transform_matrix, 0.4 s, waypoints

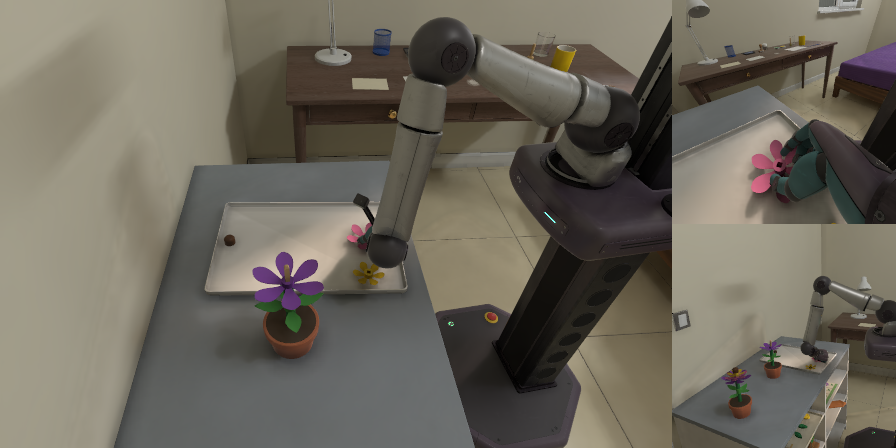R 437 -126 810, 34 -56 -75, -86 -52 0, 18, tips 15 24 124, 15 69 126, 6 44 74, -10 40 66, -21 39 59. Base. Camera 672 592 1533, -15 -72 -68, -98 19 2
matrix: 0.392 -0.856 0.337 0.437 -0.643 -0.517 -0.564 -0.126 0.657 0.004 -0.754 0.810; gripper: 0.018; thumb: 0.015 0.024 0.124; index: 0.015 0.069 0.126; middle: 0.006 0.044 0.074; ring: -0.010 0.040 0.066; little: -0.021 0.039 0.059
base: 0.000 0.000 0.000

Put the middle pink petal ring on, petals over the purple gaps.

matrix: 0.396 -0.852 0.342 0.437 -0.638 -0.523 -0.565 -0.126 0.660 0.005 -0.751 0.810; gripper: 0.010; thumb: 0.015 0.029 0.124; index: 0.015 0.062 0.126; middle: 0.007 0.044 0.074; ring: -0.010 0.040 0.065; little: -0.021 0.039 0.060
base: 0.000 -0.001 0.000
